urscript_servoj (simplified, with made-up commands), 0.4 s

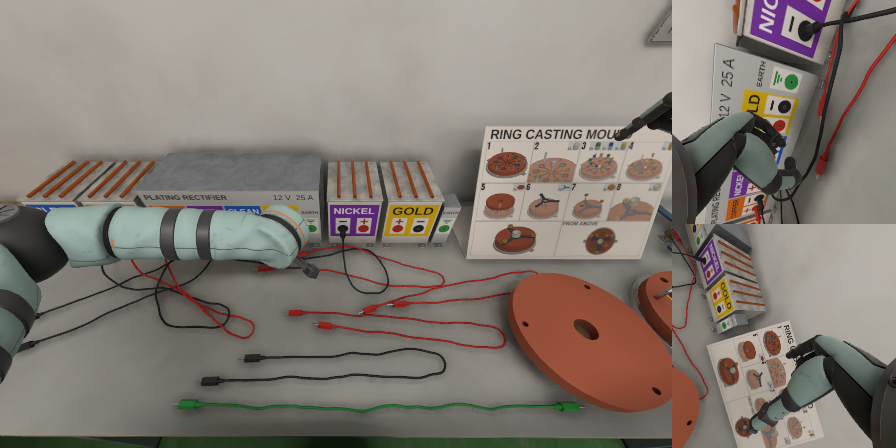R joints 112 111 -74 111 122 -86 28, 471 -410 343, 11 -27 -96, 93 36 0, 61, tips 13 -11 103, 13 89 104, 5 37 63. L joints 87 48 -79 113 80 -119 110, 530 141 73, 5 46 -89, -99 11 0, 9, tips 15 -24 91, 15 -55 92, 5 -36 62. Torso joints 189. Base. Head 0 34. Camera 183 -1 509, 70 0 -72, 0 -100 0
right: servoj([1.9527, 1.9290, -1.2894, 1.9452, 2.1244, -1.5029, 0.4809])
right: rq_move(62)
right: set_thumb([0.013, -0.011, 0.103])
right: set_index([0.013, 0.089, 0.104])
right: set_middle([0.005, 0.037, 0.063])
left: servoj([1.5129, 0.8319, -1.3860, 1.9719, 1.3982, -2.0835, 1.9222])
left: rq_move(227)
left: set_thumb([0.015, -0.024, 0.091])
left: set_index([0.015, -0.055, 0.092])
left: set_middle([0.005, -0.036, 0.062])
set_torso([0.189])
set_base([0.000, 0.000, 0.0000])
set_head([0.0001, 0.6002])

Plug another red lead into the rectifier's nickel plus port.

right: rq_move(64)
right: set_thumb([0.013, -0.010, 0.103])
right: set_middle([0.005, 0.036, 0.063])
left: servoj([1.5068, 0.8029, -1.4446, 1.9069, 1.4881, -2.1885, 2.1354])
left: set_index([0.015, -0.054, 0.092])
left: set_middle([0.005, -0.037, 0.061])
set_base([0.000, 0.000, -0.0001])
